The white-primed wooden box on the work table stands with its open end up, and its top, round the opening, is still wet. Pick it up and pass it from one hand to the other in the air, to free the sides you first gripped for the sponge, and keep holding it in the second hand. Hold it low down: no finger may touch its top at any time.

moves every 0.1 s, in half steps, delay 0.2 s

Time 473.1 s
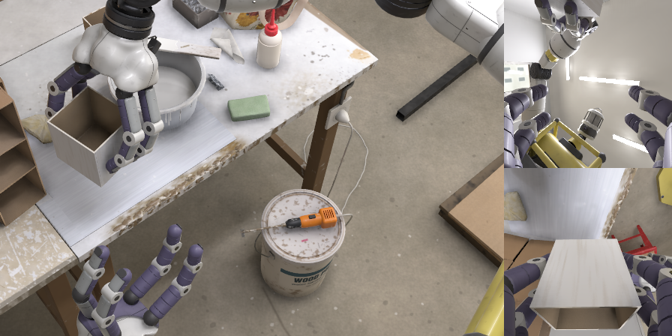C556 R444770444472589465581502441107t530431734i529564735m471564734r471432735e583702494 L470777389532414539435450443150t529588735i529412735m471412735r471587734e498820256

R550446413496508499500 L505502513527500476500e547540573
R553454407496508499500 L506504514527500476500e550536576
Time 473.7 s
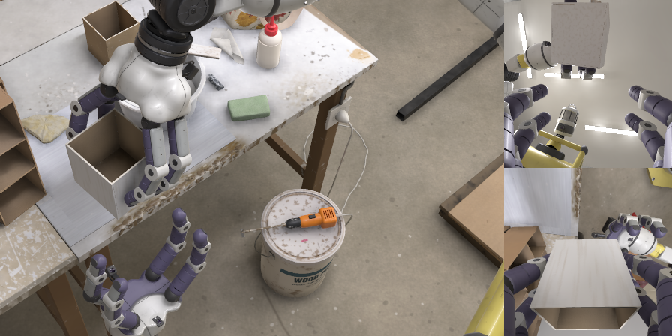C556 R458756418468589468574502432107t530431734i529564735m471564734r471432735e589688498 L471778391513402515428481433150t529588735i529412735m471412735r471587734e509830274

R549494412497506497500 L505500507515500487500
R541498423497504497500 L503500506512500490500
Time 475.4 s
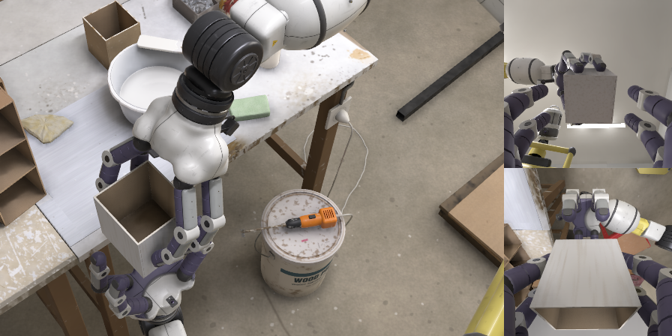C556 R472754392467589469568500427107t530431734i529564735m471564734r471432735e590677493 L471770393500400500426500433142t529582735i529415735m471415735r471584734e517833287

L501456499i500511500m500512500r500487500e491498486
L500478500t500496500i500511500m500512500r500488500
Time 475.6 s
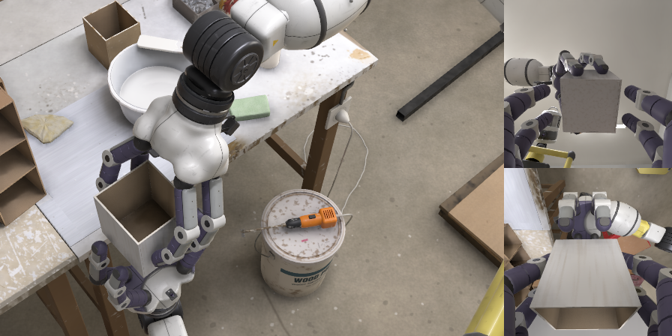C556 R472754392467589469568500427107t530431734i529564735m471564734r471432735e590677493 L471764393500400499426500433129t529576735i529421735m471422735r471577734e516832285

L499492499t500496500i500512500m500512500r500488500
Lt500494500i500512500m500512500r500500501
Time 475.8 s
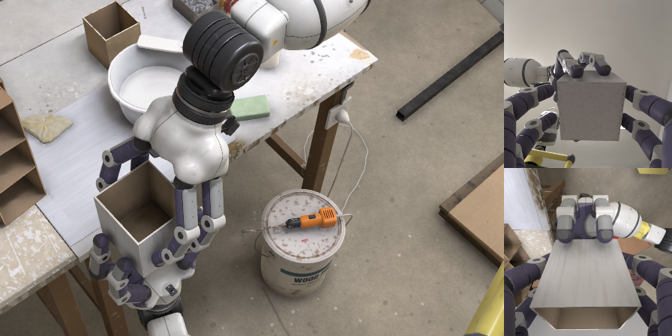C556 R472754392467589469568500427107t530431734i529564735m471564734r471432735e590677493 L471761393500400500426500433121t529574735i529428735m471429735r471570734e515832285

R500500500 Lt500493500i500511500m500505500r500502500
L501500501t500489500i500505500m500501500
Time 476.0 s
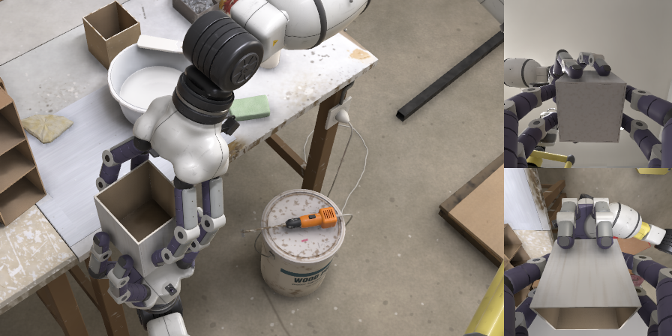C556 R472754392467589469568500427107t530431734i529564735m471564734r471432735e591677493 L471761393500400500426500433110t529571735i529436735m471436735r471568735e515832284

Lt500499500m500503500r500496500
Lt500493499i500511498m500512498r500487499
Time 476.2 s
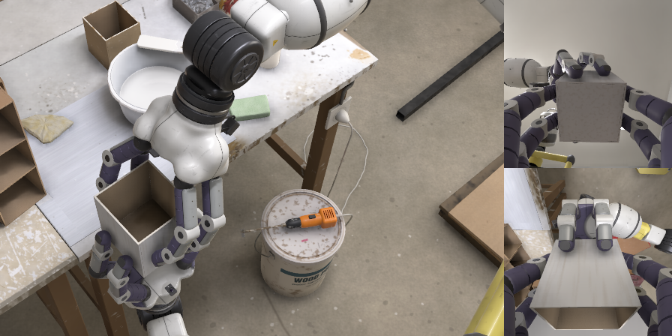C556 R472754392467589469568500427107t530431734i529564735m471564734r471432735e591677493 L471761393500400500426500433105t529569735i529439735m471437735r471570735e515832284

Lt500488498i500519497m500521497r500480498
Lt500485499i500522497m500522497r500478498
hold
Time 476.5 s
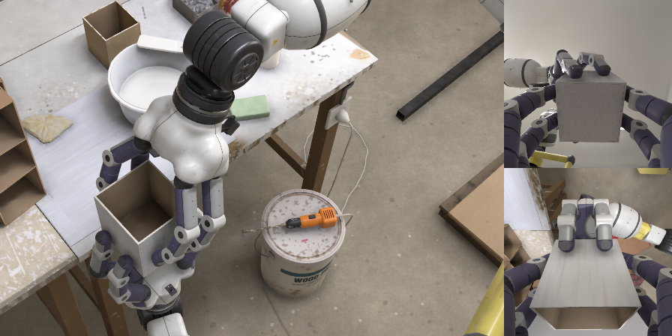C556 R472754392467589469568500427108t530431734i529564735m471564734r471431735e591677493 L471761393500400500426500433102t529568735i529440734m471440734r471567734e515832284

Rt500510499i500484498m500484498r500517498 Lt500486499
R500498500t500503500i500494500m500494500r500506500 Li500520497
R500496500t500499500i500501500m500501500r500499500
R500492500t500497500i500503500m500503500r500497500
R501484501t500495500i500505500m500505500r500495500
R509468508t500483500i500520500m500520500r500483500
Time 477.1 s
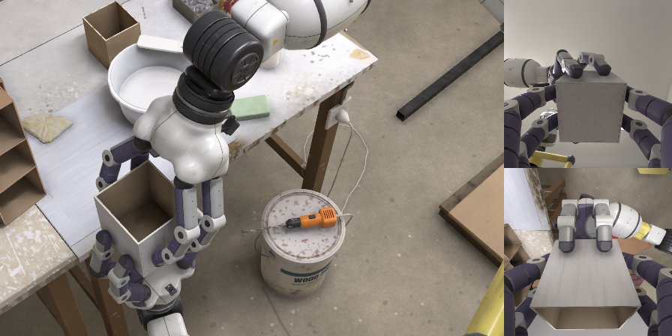C556 R472754392467589469568500427111t530430735i529566735m471566735r471430735e591677493 L471761393500400500426500433102t529568735i529440734m471440734r471567734e515832284

R519454518t500474500i500530500m500530500r500473500
R534440531t500477500i500530499m500530499r500473499e539468523
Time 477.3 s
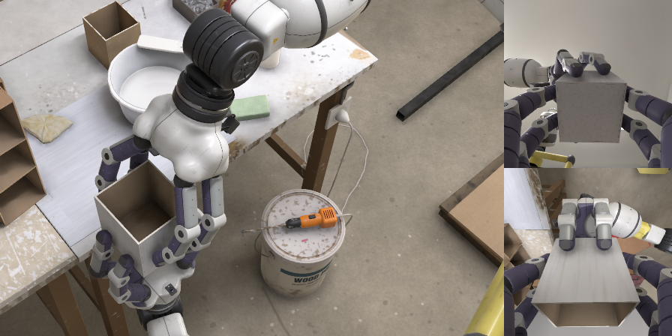C556 R472752393467589469568500427117t530426735i529569735m471569735r471427735e592676494 L471761393500400500426500433102t529568735i529440734m471440734r471567734e515832284

R545432542t500484500r500484499
R554434553t500491500
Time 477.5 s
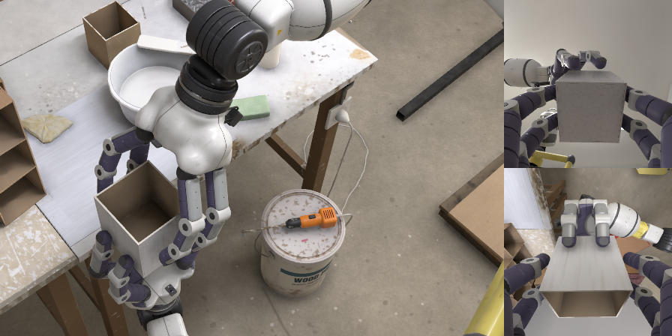C556 R474746395467589469568500426158t530407735i529590735m471590735r471408735e595673496 L471761393500400500426500433102t529568735i529440734m471440734r471567734e515832284

R562442557
R565450563t500500499i500501500m500501500
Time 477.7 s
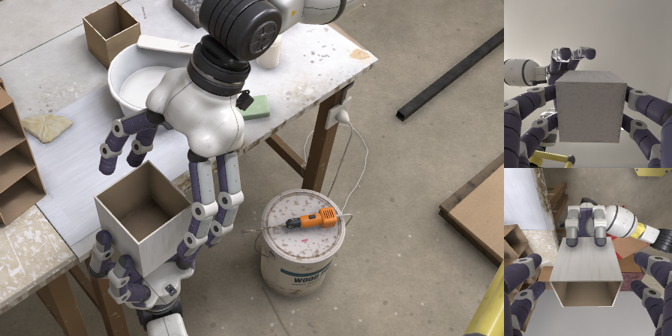C556 R478741398466589469568500426175t530399735i529600734m471600734r471399735e598671498 L471761393500400500426500433102t529568735i529440734m471440734r471567734e515832284

R568456565t500502500
R570466565t500502500
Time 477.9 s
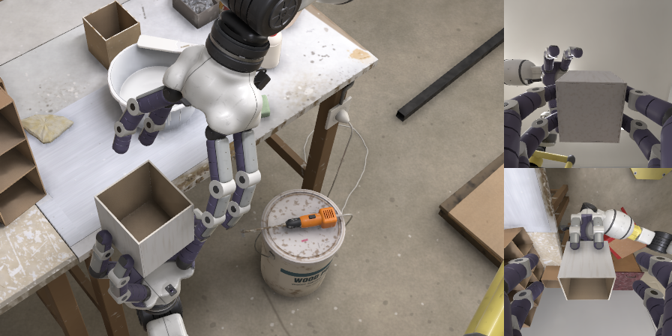C556 R484735404466589469568501426182t530395735i529602734m471602734r471398734e605669503 L471761393500400500426500433102t529568735i529440734m471440734r471567734e515832284

R569472567
R565480563
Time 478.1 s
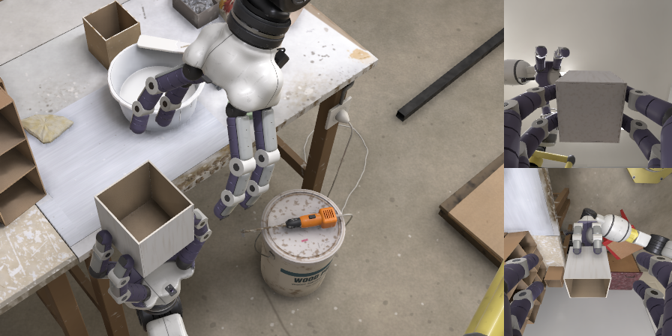C556 R493729412465589469568501426181t530396734i529603734m471603734r471398734e617668511 L471761393500400500426500433102t529568735i529440734m471440734r471567734e515832284

R554486553e558498532
R541494538e542500522
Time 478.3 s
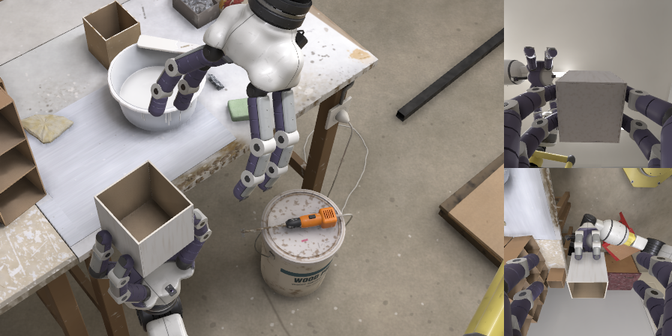C556 R500726419465588469567501426180t530397735i529603734m471603734r471398734e624668516 L471761393500400500426499433102t529568735i529440734m471440734r471567734e515832284

R529496527e527502515
R516500515
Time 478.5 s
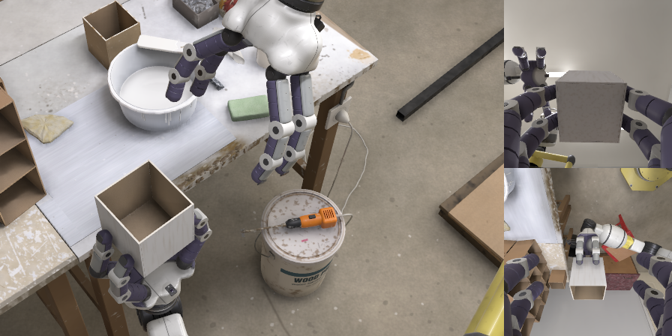C556 R504725423465588469568501426180t530397735i529603734m471603734r471398734e628668517 L471761393500400500426499433102t529568735i529440734m471440734r471567734e515832284

R505502507
hold
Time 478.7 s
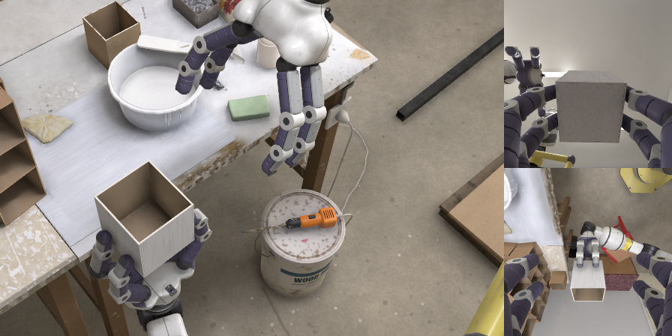C556 R508725426466589469568500426180t530397735i529603734m471603734r471398734e632669520 L471761393500400500426500433102t529568735i529440734m471440734r471567734e515832284

hold
hold
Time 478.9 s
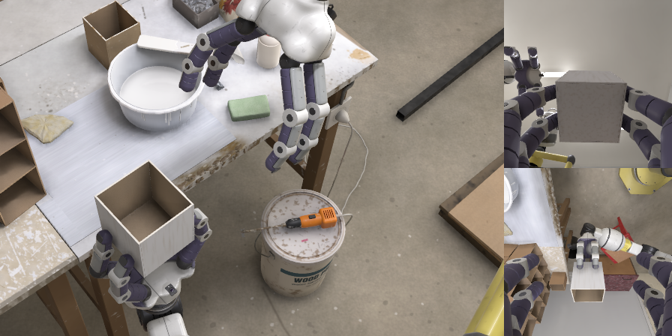C556 R508725426466589469568500427180t530397735i529603734m471603734r471398734e632669520 L471761393500400500426500433102t529568735i529440734m471440734r471567734e515832284

hold
hold
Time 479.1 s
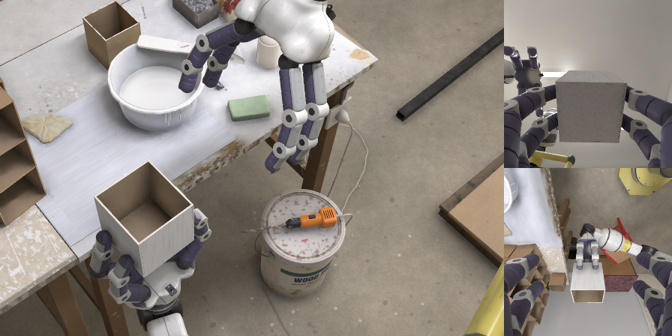C556 R508725426467589469568500427180t530397735i529603734m471603734r471398734e631668519 L471761393500400500426500433102t529568735i529440734m471440734r471567734e515832284

R501500501
hold
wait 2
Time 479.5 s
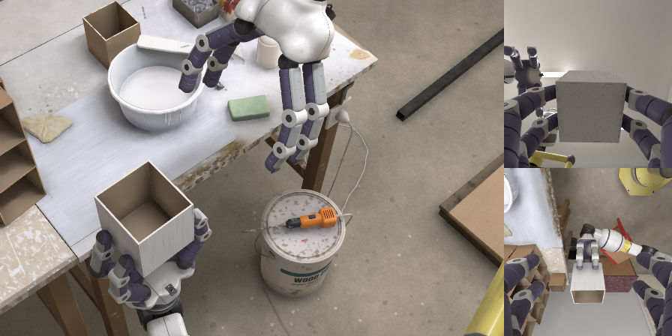C556 R508725427467589469568500427180t530397735i529603734m471603734r471398734e631668519 L471761393500400500426500433102t529568735i529440734m471440734r471567734e515832284

hold
hold
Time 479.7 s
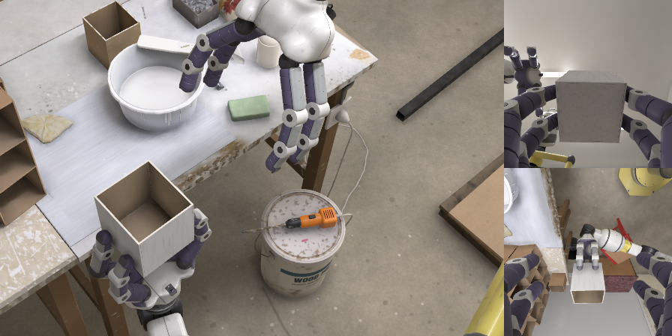C556 R508725427467589469568500427180t530397735i529603734m471603734r471398734e631668520 L471761393500400500426500433102t529568735i529440734m471440734r471567734e515832284

hold
hold
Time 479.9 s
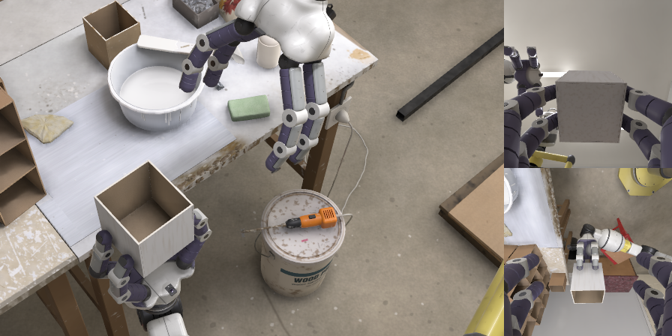C556 R508725427467589469568500427180t530397735i529603734m471603734r471398734e631668520 L471761393500400500426500433102t529568735i529440734m471440734r471567734e515832284

hold
hold
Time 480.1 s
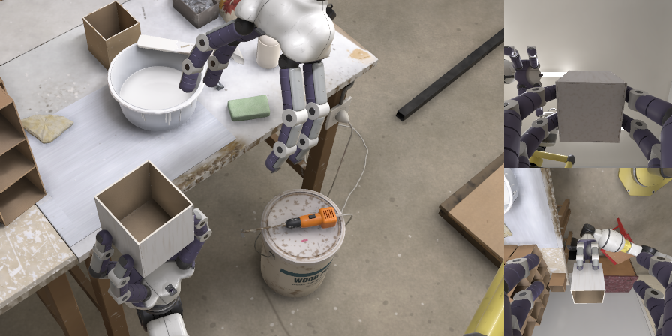C556 R508725427467589469568500427180t530397735i529603734m471603734r471398734e631668520 L471761393500400500426500433102t529568735i529440734m471440734r471567734e515832284

hold
hold
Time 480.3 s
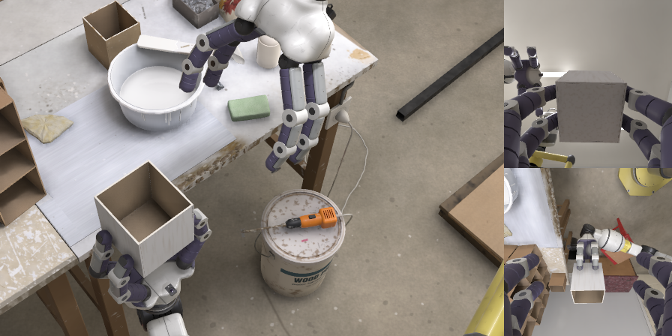C556 R508725427467589469568500427180t530397735i529603734m471603734r471398734e631668520 L471761393500400500426500433102t529568735i529440734m471440734r471567734e515832284

done
